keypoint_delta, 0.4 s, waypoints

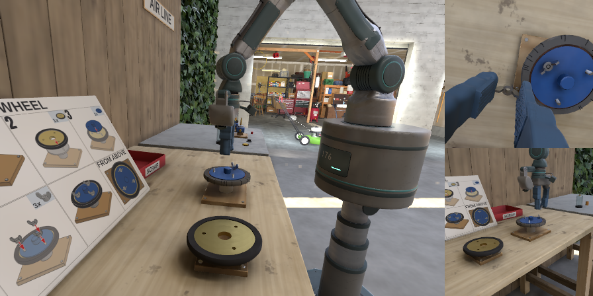R 20 188 727, 0 100 -1, -23 -1 -97, 28. Base. Camera 1122, 1 24 97, 100 -5 0

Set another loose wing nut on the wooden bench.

R519570544496499493508501511 B500500500
